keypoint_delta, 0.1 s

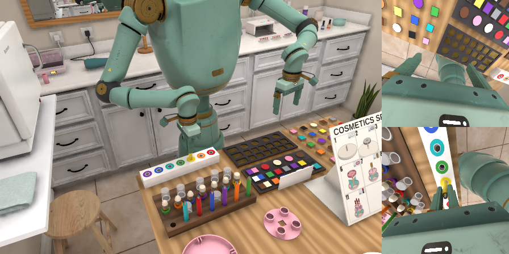R -41 619 786, 0 100 0, -41 0 91, 12. L 351 542 931, -1 100 0, -83 0 -56, 110. Base. Camera 713, -3 55 83, 100 6 0

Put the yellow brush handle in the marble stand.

R500503499506501489494501514 L500500500 B500500500
